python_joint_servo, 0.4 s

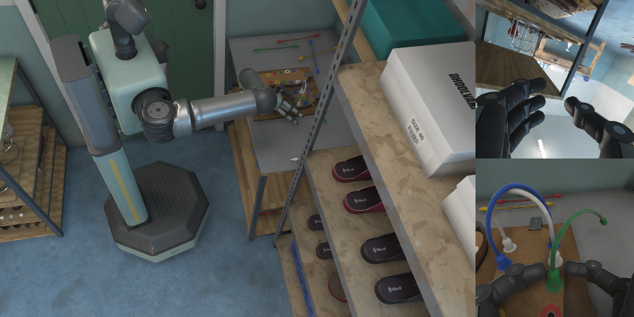R joints 89 9 -120 90 -76 -70 -73, 695 -109 834, 90 -25 -35, -27 -96 1, 18, tips 0 -19 128, 23 101 131, 0 17 131, -23 100 131. L joints 36 27 -138 66 -68 43 -126, -80 306 564, -99 -9 -6, 11 -95 -30, 22, tips 0 21 145, 23 -19 147, 0 -19 147, -23 -19 147. Torso joints 640. Base. Camera -56 -980 2089, 26 47 -84, 90 -43 4
right.servo_j([1.550, 0.163, -2.086, 1.563, -1.330, -1.216, -1.279])
right.gripper.move(0.018)
right.move_thumb(0.000, -0.019, 0.128)
right.move_index(0.023, 0.101, 0.131)
right.move_middle(0.000, 0.017, 0.131)
right.move_ring(-0.023, 0.100, 0.131)
left.servo_j([0.626, 0.463, -2.410, 1.157, -1.188, 0.752, -2.200])
left.gripper.move(0.022)
left.move_thumb(0.000, 0.021, 0.145)
left.move_index(0.023, -0.019, 0.147)
left.move_middle(0.000, -0.019, 0.147)
left.move_ring(-0.023, -0.019, 0.147)
torso.move(0.640)
base.move(0.000, 0.000, 0.000)

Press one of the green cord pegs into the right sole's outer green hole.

right.servo_j([1.551, 0.164, -2.084, 1.564, -1.334, -1.216, -1.277])
right.gripper.move(0.007)
right.move_thumb(0.000, -0.014, 0.130)
right.move_index(0.023, 0.103, 0.129)
right.move_middle(0.000, 0.011, 0.131)
right.move_ring(-0.023, 0.102, 0.129)
left.move_index(0.023, -0.018, 0.147)
left.move_middle(0.000, -0.018, 0.147)
left.move_ring(-0.023, -0.018, 0.147)
